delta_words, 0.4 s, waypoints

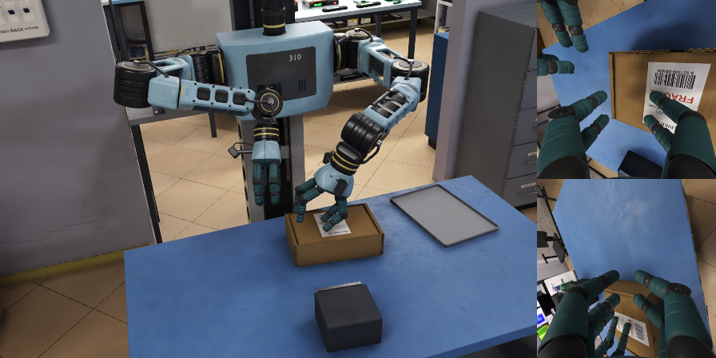R -46 622 981, -4 80 -60, 7 60 80, 18, tips 19 -17 131, 19 17 131, -19 17 131, -19 -17 131. L 55 637 920, -48 88 -4, 87 48 12, 55, tips 19 38 132, 19 -33 132, -19 -33 131, -19 33 131. Base. Camera 1461, -3 50 86, 100 7 0

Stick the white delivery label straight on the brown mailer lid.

R left 58 up 10 near 14 tipaway 5 cw 3t500500500i500500500m500500500r500499500 L left 5 down 13 away 32 tipnear 1 tipleft 1 close 3t500496500i500500500m500500500r500500500
